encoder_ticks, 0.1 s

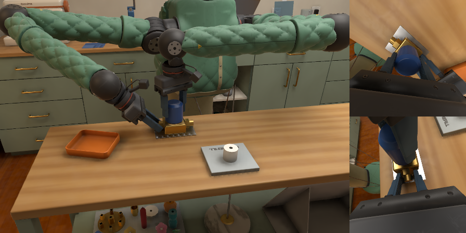R joints -23 103 14 127 135 -47 -65, 566 -338 26, 7 70 -71, 100 -10 0, 32. L joints 100 2 -90 101 99 -88 120, 571 -285 73, 0 0 -100, 37 -93 0, 56. Torso joints 474. Base. Camera 1342 -480 478, -85 22 -47, 25 97 -1
1782,3221,2205,3496,3579,1514,1310,32,3185,2066,1022,3193,3177,1048,3417,56,474,0,0,2048

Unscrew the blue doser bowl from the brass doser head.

1782,3221,2205,3496,3579,1515,1311,18,3198,2066,1009,3194,3188,1062,3723,66,474,0,0,2048
